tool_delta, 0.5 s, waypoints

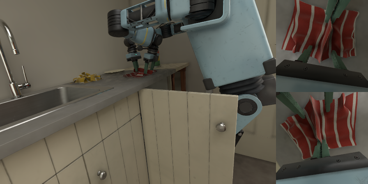R -20 122 1052, 14 98 -11, -63 0 -78, 4. L 58 130 989, -27 94 21, 62 0 79, 64. Base. Camera 1064, -3 26 96, 99 12 0

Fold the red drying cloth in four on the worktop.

R500500502500500500496 L499500506500500500500 B500500500
